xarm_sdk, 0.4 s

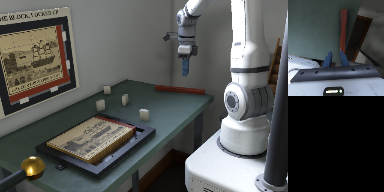R 399 -199 106, 1 1 -100, 37 -93 0, 25. Base. Camera -201 803 461, 60 -71 -37, -78 -63 -4
arm.set_servo_cartesian([398.7, -199.1, 106.1, -179.9, -0.7, 22.0])
arm.set_gripper_position(196)
base.move(0.0, 0.0, 0.0)

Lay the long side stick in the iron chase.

arm.set_servo_cartesian([402.6, -231.7, 98.9, -179.7, 0.0, 17.7])
arm.set_gripper_position(290)
base.move(-0.1, 0.0, 0.0)
